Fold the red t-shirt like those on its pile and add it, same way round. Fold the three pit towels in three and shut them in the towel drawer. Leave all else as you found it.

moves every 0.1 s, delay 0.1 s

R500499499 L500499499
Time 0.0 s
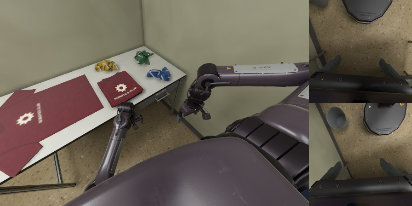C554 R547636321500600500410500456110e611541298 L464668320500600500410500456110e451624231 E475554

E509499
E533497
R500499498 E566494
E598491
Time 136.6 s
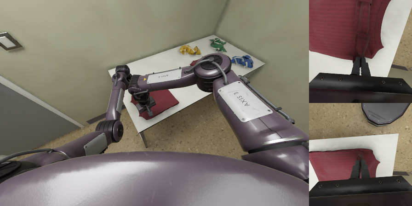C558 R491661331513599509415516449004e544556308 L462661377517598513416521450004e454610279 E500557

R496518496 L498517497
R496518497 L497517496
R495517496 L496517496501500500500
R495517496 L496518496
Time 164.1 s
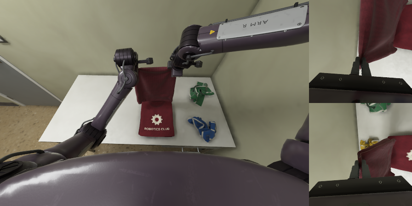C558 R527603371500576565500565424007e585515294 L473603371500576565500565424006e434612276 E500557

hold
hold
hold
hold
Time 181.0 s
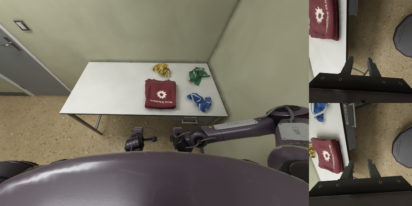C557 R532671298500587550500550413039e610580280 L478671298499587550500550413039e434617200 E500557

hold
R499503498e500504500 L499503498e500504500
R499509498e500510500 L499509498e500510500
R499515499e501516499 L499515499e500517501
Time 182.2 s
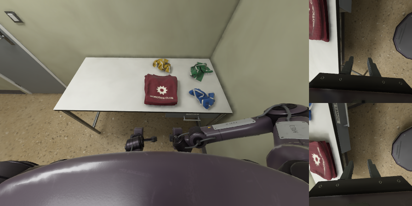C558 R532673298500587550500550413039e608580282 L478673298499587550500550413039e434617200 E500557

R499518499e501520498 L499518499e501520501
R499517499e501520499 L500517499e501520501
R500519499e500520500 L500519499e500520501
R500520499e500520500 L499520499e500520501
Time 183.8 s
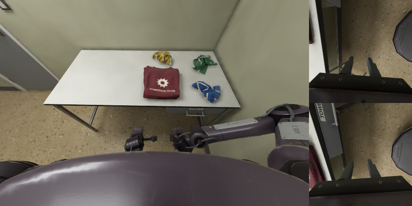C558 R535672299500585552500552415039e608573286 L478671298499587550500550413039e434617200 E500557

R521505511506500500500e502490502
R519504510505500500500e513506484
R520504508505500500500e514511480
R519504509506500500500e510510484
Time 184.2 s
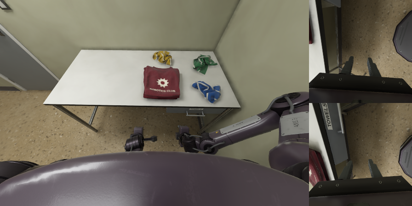C558 R544674304500581559500559419044e611572282 L478671298499587550500550413039e434617200 E500557

R525506514508500500500e509509484
R531507518510500500505e510507483
R535508519511500500500e511507480
R535508519511500500500e511508478
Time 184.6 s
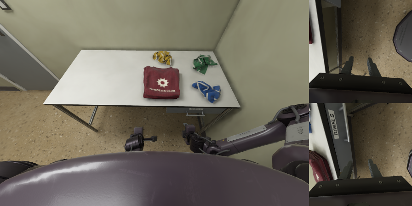C558 R556677311500573569501569427044e616576275 L478671298499587550500550413039e434617200 E500557

R533510520512500500500e507512480
R530512521513500500500e502517484
R530514522513500500500e498520486
R530514522513500500500e496521487
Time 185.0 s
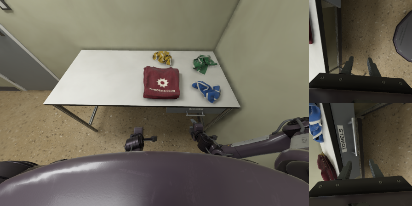C558 R571682321499559581501581441049e617582267 L478671298499587550500550413039e434617200 E500557

R530513522513500500500e493523488
R527512519512500500500e491523489 L499500499
R516507511508500500500e493515493
hold
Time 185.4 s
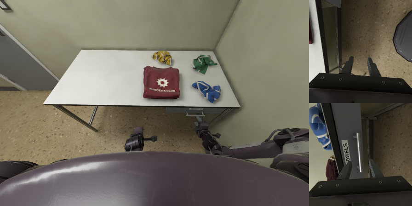C558 R583688330499543590501590457049e614591263 L478671298499587550500550413039e434617200 E500557

hold
hold
hold
hold
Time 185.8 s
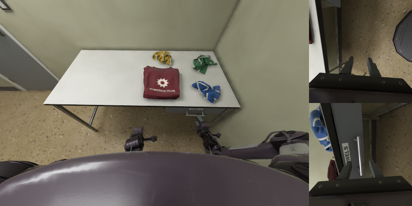C558 R584688331499542591501591458049e614591263 L478671298499587550500550413039e434617200 E500557

R499502505500501500496
R498505512500501500492
R497505514
R496505514500500500490
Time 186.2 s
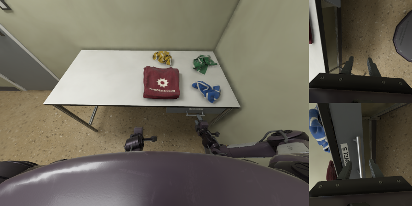C558 R583690335500542591500591458049e612593264 L478671298499587550500550413039e434617200 E500557

R497505513
R498505513499500500497
R499505513
R500505512
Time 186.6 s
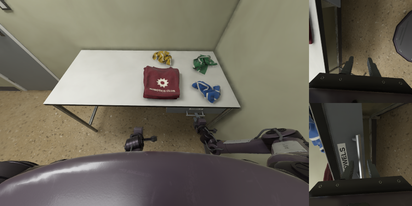C558 R583692341500543590500590457037e610594266 L478671298499587550500550413039e434617200 E500557

R499503507
hold
hold
hold
R500499499501500499463
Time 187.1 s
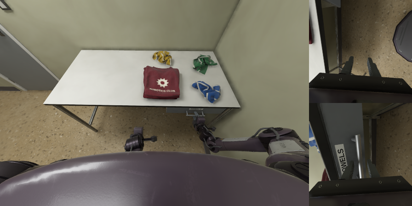C558 R582694343500543590500590457037e609595267 L478671298499587550500550413039e434617200 E500557

hold
R499499499500500500500
hold
hold
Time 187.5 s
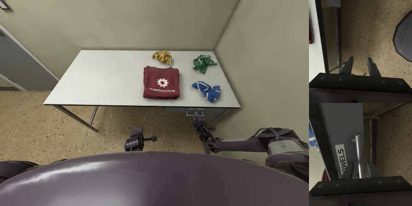C558 R583694343500542591500591458036e609595266 L478671298499587550500550413039e434617200 E500557

hold
hold
hold
hold
hold
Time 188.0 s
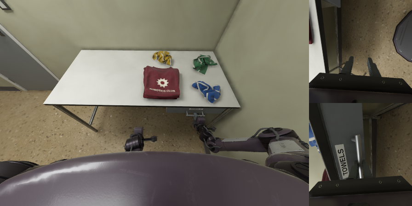C558 R582694343500543590500590457012e609595266 L478671298499587550500550413039e434617200 E500557

hold
hold
R499498500
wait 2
R499498497
R499498490
R499498484
R499498482
R499498483
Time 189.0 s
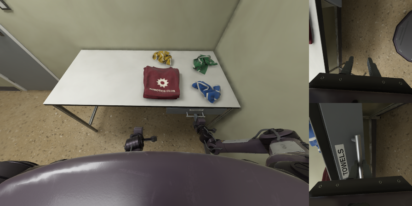C558 R582694339500543590500590457012e610595264 L478671297499587550500550413039e434617199 E500557

R499498483
R499498483
R500498483
R500498484
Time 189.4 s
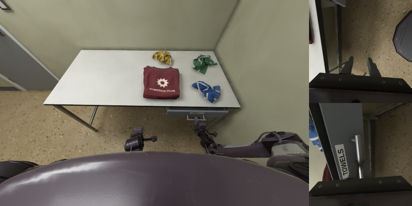C558 R582694332500543590500590457012e611596262 L478671297499587550500550413039e434617199 E500557

R500498484
R500498483
R500498483
R500498483
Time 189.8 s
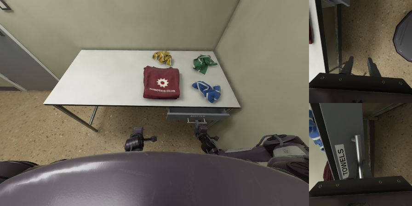C558 R582694326500543590500590457012e611596259 L478671297499587550500550413039e434617199 E500557

R500498484
R501498483
R501498484
R501498484
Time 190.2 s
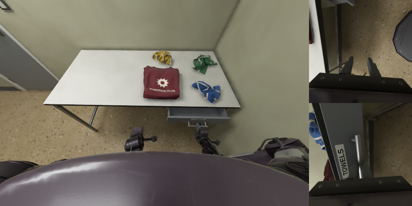C558 R582694319500543590500590457012e612597257 L478671298499587550500550413039e434617200 E500557

R501498483
R501498483
R501498483
R501498484
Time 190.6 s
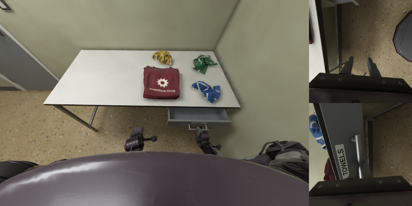C558 R582694313500543590500590457012e612597255 L478671298499587550500550413039e434617200 E500557

R501498483
R502498483
R502498483
R502498483
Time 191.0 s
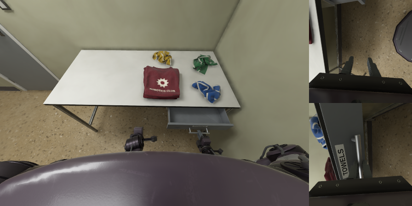C558 R582694306500543590500590457012e612599252 L478671298499587550500550413039e434617200 E500557

R502498483
R502498483
R502498483
R502498483
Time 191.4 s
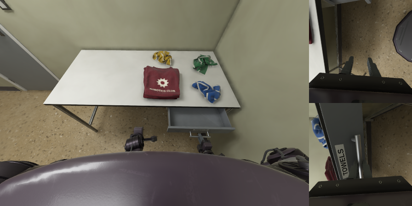C558 R582694299500543590500590457012e612600249 L478671298499587550500550413039e434617200 E500557

R503498484
R503498487
R503498493
hold
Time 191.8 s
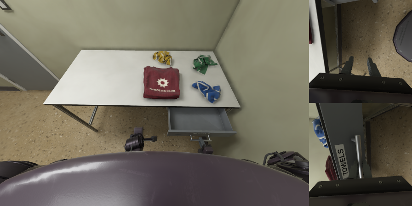C558 R582694294499543590500590457012e612600248 L478671298499587550500550413039e434617200 E500557

hold
Re503498495
R503498498500501499500e505497486
Re506496480
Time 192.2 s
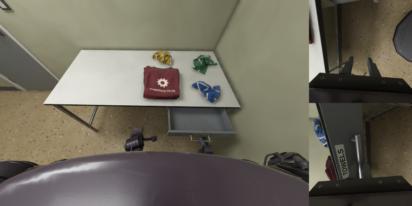C558 R582694294499543590500590457012e613600245 L478671298499587550500550413039e434617200 E500557

Re506496478
R503498499e505497477
Re503497477
Re501497478
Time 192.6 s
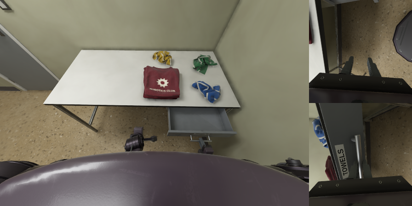C557 R582694294500543590500590457012e615599238 L478671298499587550500550413039e434617200 E500557

Re500498478
Re500498478
Re499498478
Re497499477
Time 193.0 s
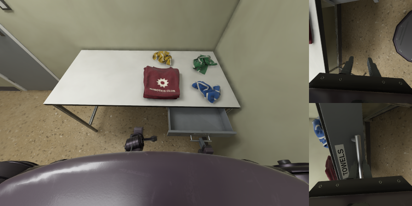C557 R582694294500543590500590457012e615598228 L478671298499587550500550413039e434617200 E500557

Re496499477
Re495499477
Re493499476
Re491499475
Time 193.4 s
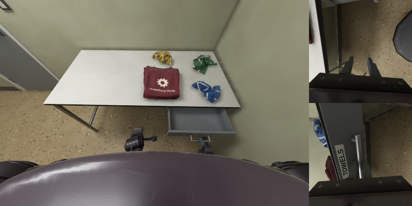C557 R582694294499543590500590457012e612598216 L478671298499587550500550413039e434617200 E500557

Re490500475
Re488500475
Re486500475
Re484501475
